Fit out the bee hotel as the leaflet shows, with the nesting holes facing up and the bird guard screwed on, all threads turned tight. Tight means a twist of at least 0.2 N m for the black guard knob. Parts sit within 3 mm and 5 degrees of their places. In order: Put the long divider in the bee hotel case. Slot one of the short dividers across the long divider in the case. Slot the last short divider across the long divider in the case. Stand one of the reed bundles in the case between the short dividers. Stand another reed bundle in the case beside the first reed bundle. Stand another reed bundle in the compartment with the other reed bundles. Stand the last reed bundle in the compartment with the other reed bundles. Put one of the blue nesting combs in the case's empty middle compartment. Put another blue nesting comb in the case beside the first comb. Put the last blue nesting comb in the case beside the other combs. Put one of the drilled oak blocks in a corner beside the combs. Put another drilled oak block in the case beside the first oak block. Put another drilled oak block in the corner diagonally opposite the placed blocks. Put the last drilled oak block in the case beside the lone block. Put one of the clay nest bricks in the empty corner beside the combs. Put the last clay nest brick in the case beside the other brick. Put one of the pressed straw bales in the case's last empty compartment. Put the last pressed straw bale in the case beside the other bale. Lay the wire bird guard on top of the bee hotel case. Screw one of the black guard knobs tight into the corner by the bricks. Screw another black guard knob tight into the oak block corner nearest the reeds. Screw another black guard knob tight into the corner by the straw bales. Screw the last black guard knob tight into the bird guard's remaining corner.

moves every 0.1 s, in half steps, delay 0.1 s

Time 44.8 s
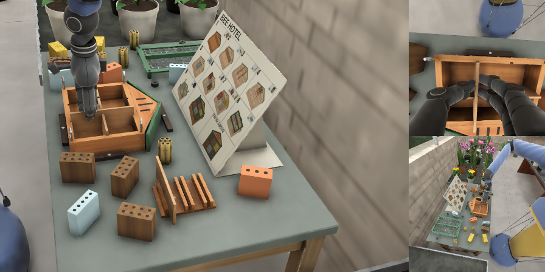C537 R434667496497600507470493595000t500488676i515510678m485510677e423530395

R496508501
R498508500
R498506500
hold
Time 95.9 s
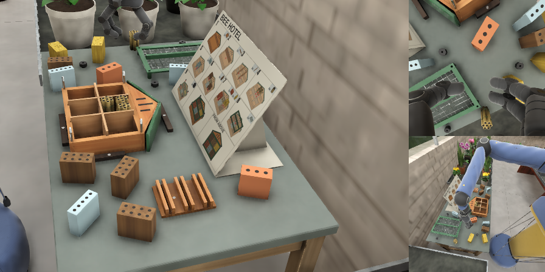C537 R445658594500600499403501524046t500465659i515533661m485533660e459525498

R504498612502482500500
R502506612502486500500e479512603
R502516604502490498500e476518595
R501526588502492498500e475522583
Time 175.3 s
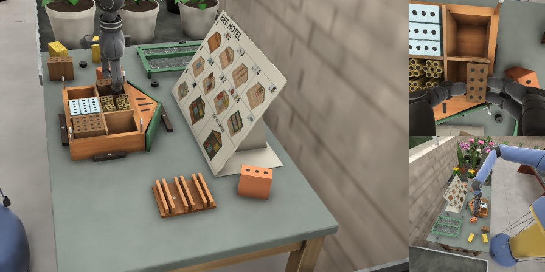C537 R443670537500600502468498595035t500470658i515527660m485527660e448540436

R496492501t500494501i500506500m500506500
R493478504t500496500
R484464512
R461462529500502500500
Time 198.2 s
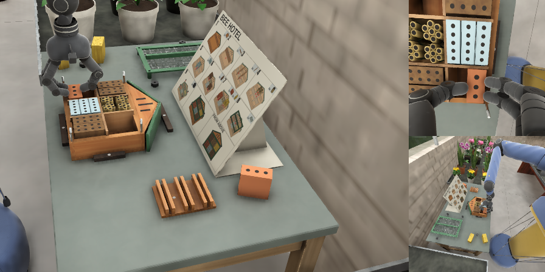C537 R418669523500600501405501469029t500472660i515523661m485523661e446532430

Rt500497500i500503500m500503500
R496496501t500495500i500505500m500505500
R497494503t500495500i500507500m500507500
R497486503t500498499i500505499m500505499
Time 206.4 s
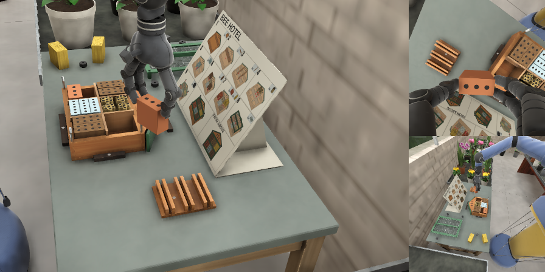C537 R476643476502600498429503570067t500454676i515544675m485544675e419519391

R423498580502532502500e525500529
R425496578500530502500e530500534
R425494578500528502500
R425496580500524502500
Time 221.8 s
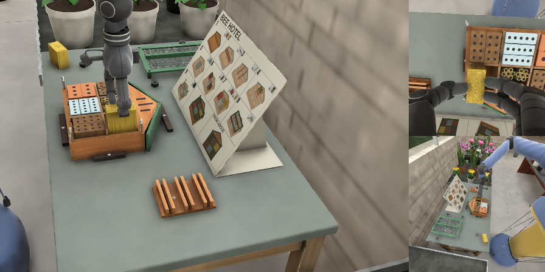C537 R456658488501600497469504595028t500472660i515523660m485523660e426524398

R498508500
R498508500
R498508500m500487495
R498508498
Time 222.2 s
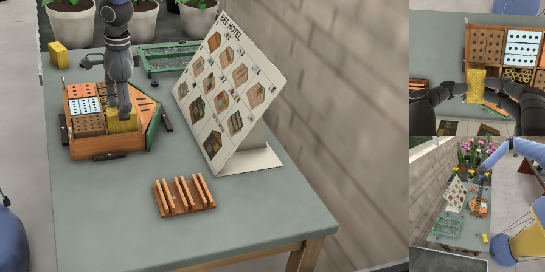C537 R456660488501600497469504595028t500472660i515523660m485523660e426525398

R498508500
R498508500
R496508501
R496508501
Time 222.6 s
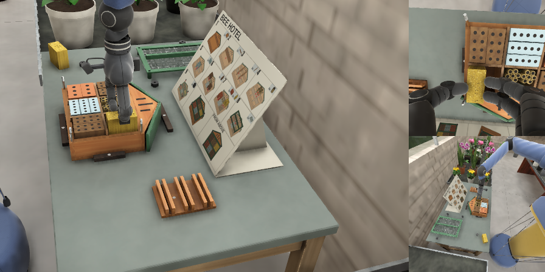C537 R456663488501600497469504595028t500472660i515523661m485523661e427526399

R496508501e503500505
R496508501
R498508500
R498508500
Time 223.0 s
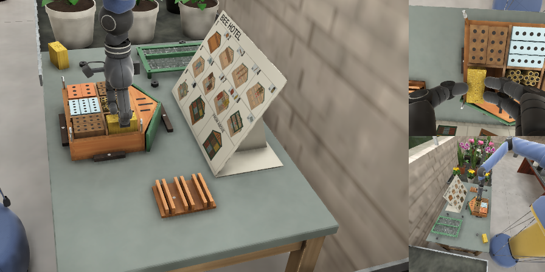C537 R456665488501600497469504595028t500472659i515523661m485523661e428526400

R498506500
R498508500
R496506501
R496502501
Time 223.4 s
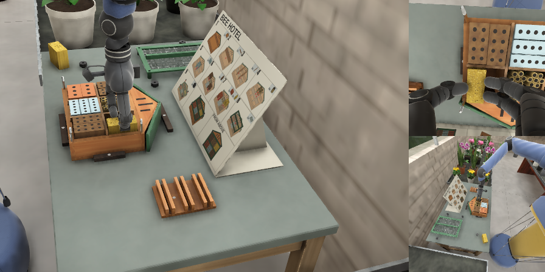C537 R456668488501600497469503595028t500472659i515523661m485523661e428527400

hold
hold
Rt500516492i500488494m500489496
R498498500t500507497i500495498m500495499
Rt500499500i500501500m500501500
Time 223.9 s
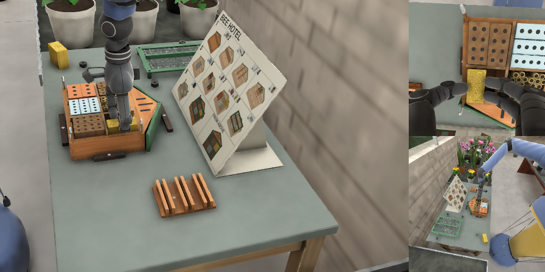C537 R456669488501600497469503595028t500472660i515523661m485523661e428528400

Rt500498500i500502500m500502500
Rt500496500i500504500m500504500
R495492503t500494500i500507500m500507500
R488482513498498500500t500493499i500509499m500509499
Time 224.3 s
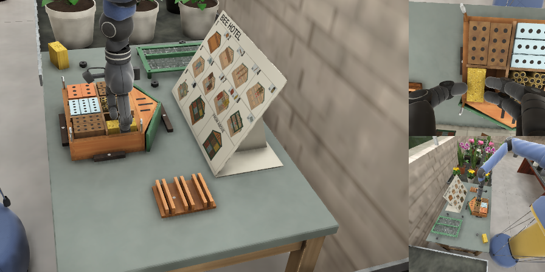C537 R456669488501600497469503595033t500470660i515525661m485525661e428528400

R482472529498496500500
R467476554500490500500t500498499
R451482576500482500500i500502500e534500546
R442488584500474500500e543498564
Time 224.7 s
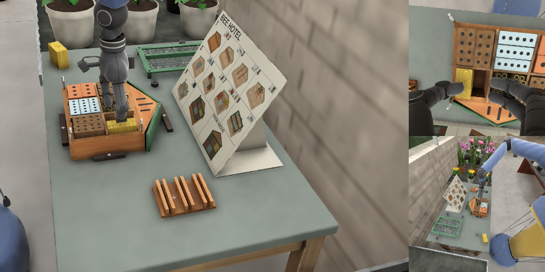C537 R451665496501600497463504593046t500464658i515533660m485533660e431527404

R440492591500466500500e545502568
R437496589500458500500e546504578
R437498589500450500500
R441496588500444500500
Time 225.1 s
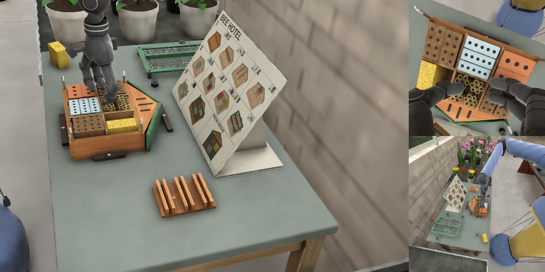C537 R438664515503600497439504579047t500465658i515533660m485533660e441527420

R439498589500440502500
R438498591500438502500e539506596
R440496591500438500500e536506601
R440496591500440500500e532506601
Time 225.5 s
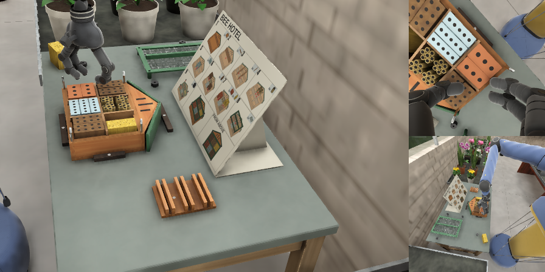C537 R425664534504600498410504544047t500465658i515533660m485533660e451529441

R439498589500440502500e526508601
R439498589500440502500e522508602
R439498589502440502500e514510603
R439496589502440500500e511506608
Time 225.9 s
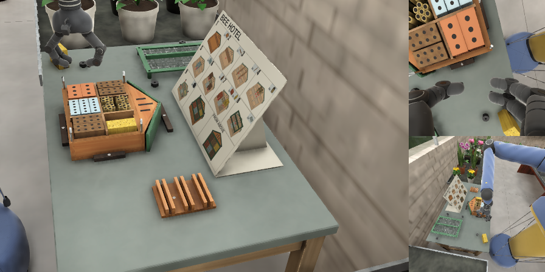C537 R413663554504600500400504500047t500465658i515533660m485533660e457530466

R439498589500442500500
R439498589500446500500
R440498591500452502500
R441500588500462502500e492508604
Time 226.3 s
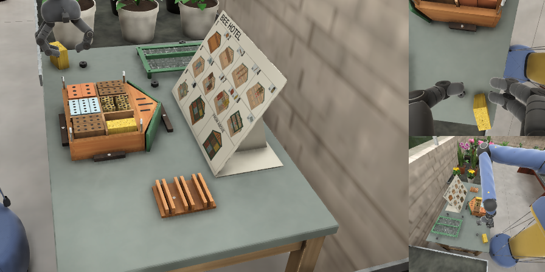C537 R400664573503600501409504459047t500465658i515533660m485533660e459532492

R443500586502470500500e488506603
R449502577502476500500
R456508563500484500500
R472514539500492500500
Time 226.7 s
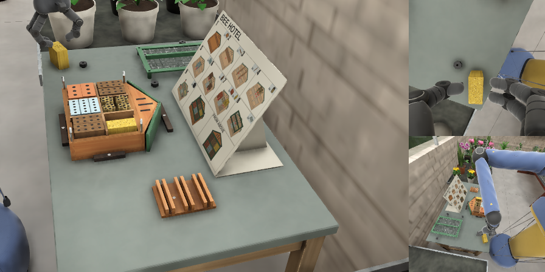C537 R389664590503600502420503440047t500465658i515533660m485533660e456534516

R484520520
hold
R498502500
hold
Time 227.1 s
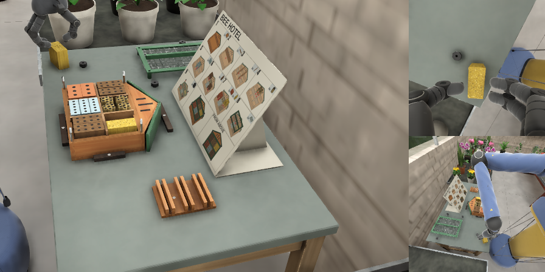C537 R386668594502600502421503438047t500465658i515533660m485533660e454537523

hold
R498506500t500503500i500496500m500496500
R500514500t500504500i500495500m500495500
R500518500i500495500m500495500
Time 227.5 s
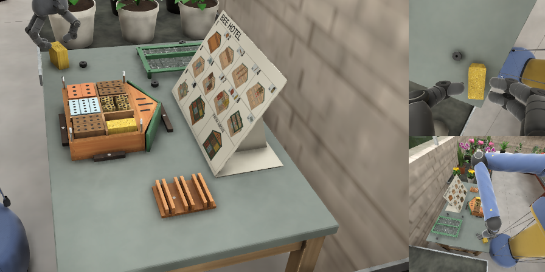C537 R386669594502600502421503438044t500466658i515532660m485532660e454538523

R500514500t500506500i500495500m500495500
R498508498i500495500m500495500
Ri500495500m500495500
Rt500503500i500495500m500499500
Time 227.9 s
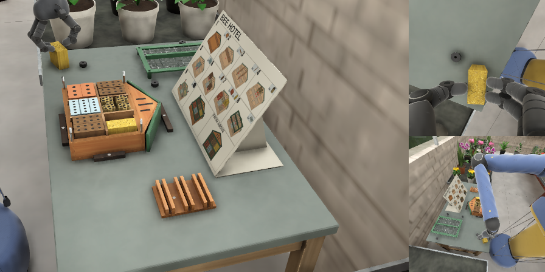C537 R387672594502600502421503439032t500472658i515526660m485526660e454540522

Rt500498500i500499500m500501500
Rt500504498i500496498m500495498
Rt500510495i500492496m500490496
Rt500509496m500491497
Rt500511495i500491497m500491497
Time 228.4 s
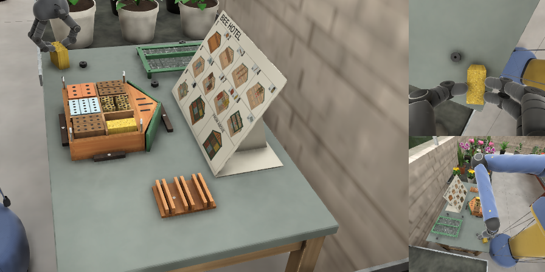C537 R386671594502600502421503439029t500472659i515523659m485523659e454540522

Rt500512494m500491497
Rt500513494i500490497m500490497
R496496501i500490496m500490496
R496478501t500514493i500489496m500489496
R500454498500502500500e506464490
R507430486500508500500e513444473
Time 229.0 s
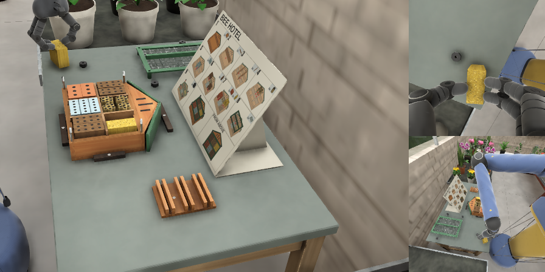C537 R386668594502600502421503439028t500472659i515523660m485523660e454539522

R518416471500514500500t500516492i500488495m500488495e514438452
R532424450500522500500e518442422
R544440431500530500500
R552462419498540500500t500517491i500487494m500487494
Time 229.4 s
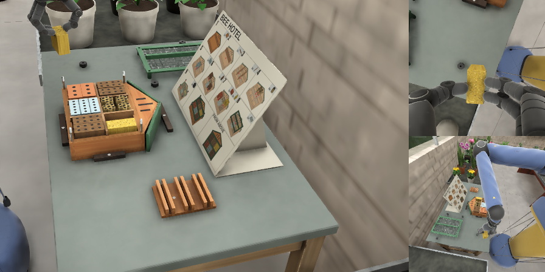C537 R392653585503600503414504449028t500472659i515523660m485523660e457526513

R555478414498548500500
R558488416498554500500e504488378
R555494414498560500500e498490378
R555496414498562498500
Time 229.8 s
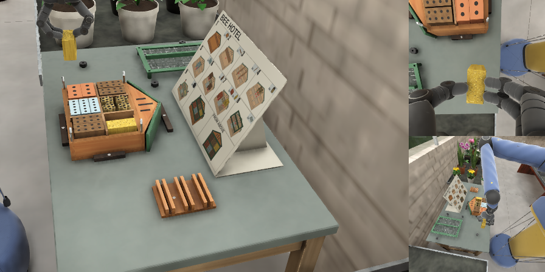C537 R405649567503600501401503484028t500472660i515523660m485523660e459522487

R557496412498562498500
R557496412500562500500
R557496412500562500500e475496374
R557496412498560498500
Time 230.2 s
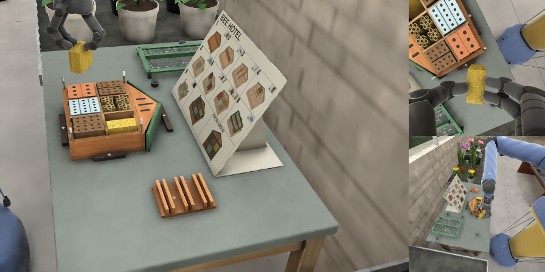C537 R418649547503600500405502531028t500472660i515523660m485523660e456521460

R557496414498560498500
R557498414498560498500
R557496414498560498500
R557496412500558500500e451496396
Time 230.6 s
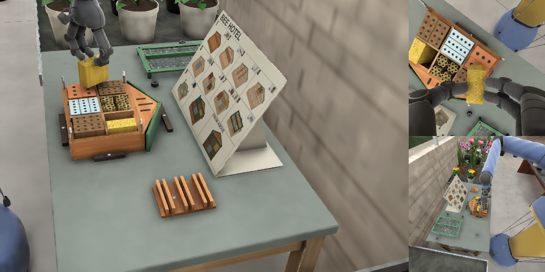C537 R432649528502600497428503570028t500472660i515523660m485523660e449521435

R559496412500552500500e451494404
R557496412498542498500e450500413
R556498416498534498500
R548500426500526498500
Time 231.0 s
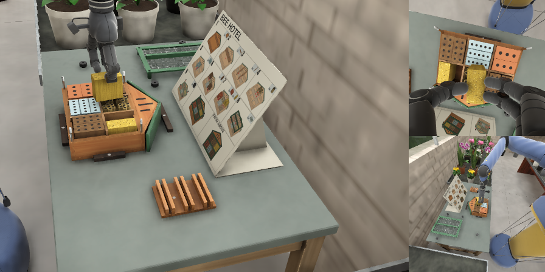C537 R445648509501600497458503591028t500472660i515523660m485523660e438520415

R540500440500516498500
R524508460498508498500
R510514481
R503510495t500517490
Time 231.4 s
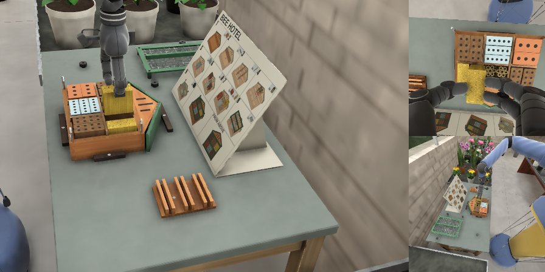C537 R453650498500600496468504595028t500472660i515523660m485523660e431521404

Re497496497
hold
hold
hold
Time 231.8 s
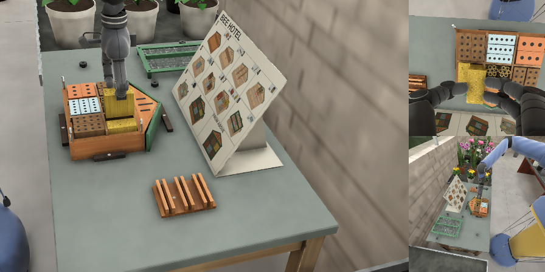C537 R453651497501600496468504595028t500472660i515523660m485523660e431522404

hold
R498498500502502500500
hold
R498502500502502500500
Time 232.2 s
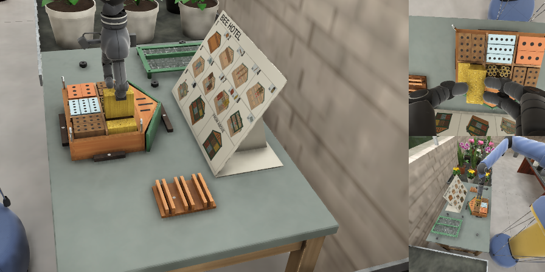C537 R453651497501600497469503595028t500472660i515523660m485523660e430522403

R497506503
R496506501
R498502498
R499500496
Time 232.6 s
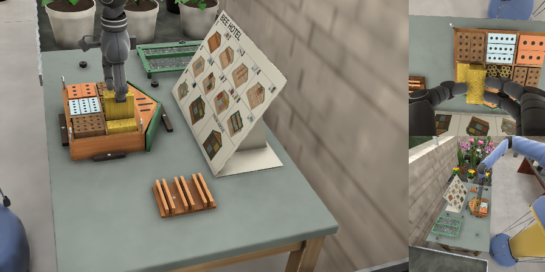C537 R453653497501600497469503595028t500472660i515523660m485523660e430522403

R498502498
R496504501
R496506501
R496506501
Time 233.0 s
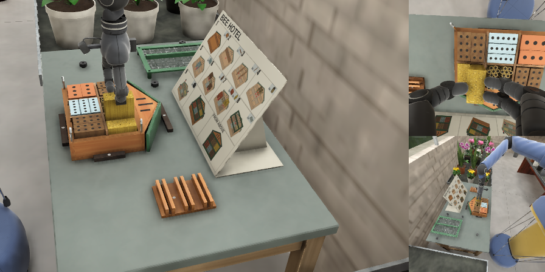C537 R453654497501600497469503595028t500472660i515523660m485523660e430523403

R496508501
R494508501
R496508501
R498508500e502498500
